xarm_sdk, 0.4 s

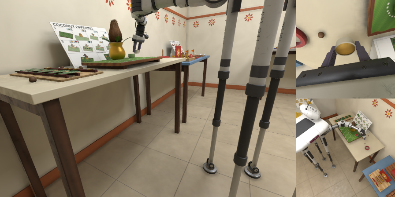R 697 -522 861, 30 -13 -94, 42 91 1, 52. Base. Camera 430 701 866, 14 -93 -33, -99 -14 -5
arm.set_servo_cartesian([696.8, -522.5, 861.3, 179.6, 19.3, 155.2])
arm.set_gripper_position(401)
base.move(0.0, 0.0, 0.0)

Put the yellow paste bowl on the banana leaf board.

arm.set_servo_cartesian([654.5, -470.7, 938.3, 179.8, 19.0, 152.5])
arm.set_gripper_position(325)
base.move(0.0, -0.2, 0.0)
